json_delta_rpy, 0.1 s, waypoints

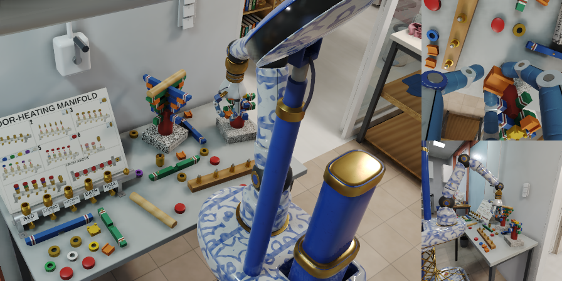R 426 -172 954, 0 0 -100, 97 -26 0, 27, tips 0 -19 145, 20 10 146, -20 10 146. Base. Camera -528 791 1964, 56 -52 -64, -62 -78 9

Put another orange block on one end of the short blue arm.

{"arm": {"position": {"x": 36.1, "y": -101.1, "z": 5.0}, "rotation": {"roll": -0.5, "pitch": -0.1, "yaw": -0.4}, "grip": 0.09, "thumb": {"thumb_x": 0.0, "thumb_y": 0.2, "thumb_z": -0.1}, "index": {"index_x": -2.8, "index_y": -0.1, "index_z": -0.5}, "middle": {"middle_x": 3.4, "middle_y": -0.6, "middle_z": -1.8}}}
